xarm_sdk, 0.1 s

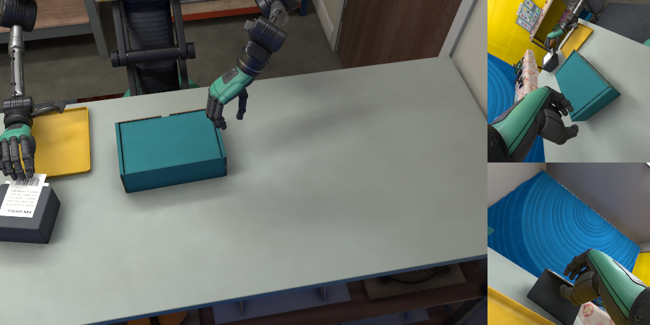R 615 -299 877, 89 10 -44, 44 5 90, 18, tips 15 30 124, 21 64 125, 4 63 125, -13 63 122, -28 65 110. L 588 177 953, 24 9 -97, -6 100 8, 26, tips 15 -26 124, 21 -67 126, 4 -67 125, -13 -68 122, -27 -70 109. Base. Camera 1354 64 1885, -56 11 -82, 18 98 1
right.set_servo_cartesian([615.3, -298.8, 877.1, 116.4, 0.0, 96.1])
right.set_gripper_position(163)
right.move_thumb(15.1, 30.0, 124.2)
right.move_index(21.2, 63.9, 125.3)
right.move_middle(3.9, 63.0, 125.2)
right.move_ring(-13.0, 62.9, 121.9)
right.move_little(-27.9, 65.3, 109.7)
left.set_servo_cartesian([587.8, 177.0, 953.1, 175.6, 14.1, -177.9])
left.set_gripper_position(233)
left.move_thumb(14.9, -25.9, 124.4)
left.move_index(21.0, -67.4, 125.6)
left.move_middle(4.0, -67.0, 125.1)
left.move_ring(-12.6, -67.8, 121.7)
left.move_little(-27.2, -69.9, 109.1)
base.move(0.0, 0.0, 0.0)

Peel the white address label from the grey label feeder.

right.set_servo_cartesian([615.3, -298.7, 877.2, 116.4, -0.1, 96.1])
right.set_gripper_position(98)
right.move_thumb(15.1, 34.0, 124.2)
right.move_index(21.2, 58.9, 125.3)
right.move_middle(3.9, 58.1, 125.2)
right.move_ring(-13.0, 57.0, 121.8)
right.move_little(-27.8, 59.4, 109.6)
left.set_servo_cartesian([587.8, 177.0, 953.0, 175.6, 14.1, -177.9])
left.set_gripper_position(235)
left.move_thumb(14.8, -25.7, 124.3)
left.move_index(20.9, -67.5, 125.6)
left.move_middle(4.0, -66.9, 125.2)
left.move_ring(-12.6, -68.3, 121.8)
left.move_little(-27.2, -69.7, 109.0)
base.move(0.0, 0.1, 0.0)
